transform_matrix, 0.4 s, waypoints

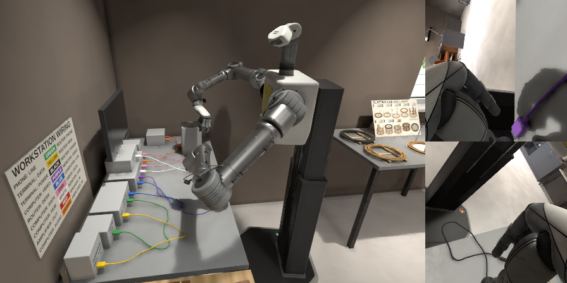R 439 -284 218, 14 15 -98, -73 68 0, 17, tips 15 27 134, 16 74 135, 7 47 80, -11 44 71. L 301 107 47, -32 -44 -84, 82 -58 0, 19, tips 14 -26 134, 16 -76 135, 7 -47 80, -11 -44 71. Base. Camera 299 1075 776, 5 -91 -42, -100 -7 1
right matrix: -0.667 -0.733 0.137 0.439 -0.717 0.680 0.152 -0.284 -0.204 0.003 -0.979 0.218; gripper: 0.017; thumb: 0.015 0.027 0.134; index: 0.016 0.074 0.135; middle: 0.007 0.047 0.080; ring: -0.011 0.044 0.071
left matrix: 0.483 0.816 -0.318 0.301 0.684 -0.578 -0.445 0.107 -0.547 -0.003 -0.837 0.047; gripper: 0.019; thumb: 0.014 -0.026 0.134; index: 0.016 -0.076 0.135; middle: 0.007 -0.047 0.080; ring: -0.011 -0.044 0.071
base: 0.000 0.000 0.000

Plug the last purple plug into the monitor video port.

right matrix: -0.667 -0.733 0.136 0.439 -0.717 0.680 0.151 -0.284 -0.204 0.003 -0.979 0.218; index: 0.016 0.075 0.135
left matrix: 0.486 0.815 -0.316 0.301 0.683 -0.580 -0.444 0.105 -0.545 -0.001 -0.839 0.016; thumb: 0.015 -0.026 0.134; middle: 0.007 -0.047 0.079
